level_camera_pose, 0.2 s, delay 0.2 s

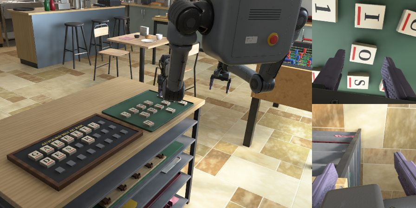R 429 630 1688, -2 100 7, 93 5 -37, 94. L 84 627 1535, 0 100 0, -80 0 59, 60. Base. Camera 688, 2 41 91, 100 -5 0
R607657672498600507593505463094 L521657634500600500420500559060 B500500500

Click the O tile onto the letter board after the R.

R607658672498600507593505463094 L522658635500600500420500560060
